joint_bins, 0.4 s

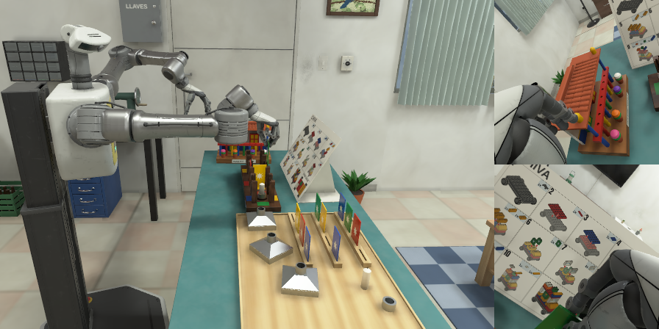R joints 84 34 -75 98 47 -93 98, 727 -23 203, 8 -3 -100, 95 -29 9, 0, tips 17 41 134, 26 55 136, 6 56 135, -11 46 60. L joints 92 96 -77 125 -104 73 -111, 512 333 265, 0 0 -100, -97 -26 0, 104, tips 9 10 133, 25 -112 135, 6 -113 135, -11 -113 131. Torso joints 695. Base. Camera 153 -1310 649, 33 87 -36, 94 -34 1

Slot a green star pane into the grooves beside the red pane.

126 127 127 127 126 129 129 0 127 128 128 128 128 128 128 128 128 128 128 128 128 128 128 128 128 128 128 255 128 128 128 128 128 128 128 128 128 128 128 128 128 128 128 128
